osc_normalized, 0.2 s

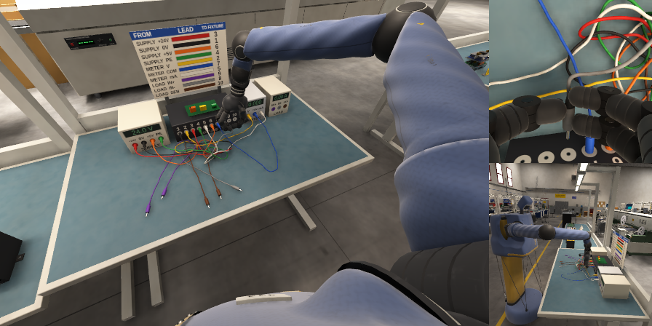R 851 -145 77, 2 22 -98, -10 97 21, 3, tips 0 -16 159, 15 7 161, -15 12 161. Base. Head -15 48. Camera 134 -25 640, 64 -17 -75, -26 -97 0

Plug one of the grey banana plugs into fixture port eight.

[0.093, 0.031, -0.105, 0.038, -0.007, -0.004, 1.00, 0.000, 0.007, -0.005, 0.000, -0.008, -0.001, 0.000, -0.007, -0.005, 0.000, 0.000, 0.000, 0.000, 0.000]
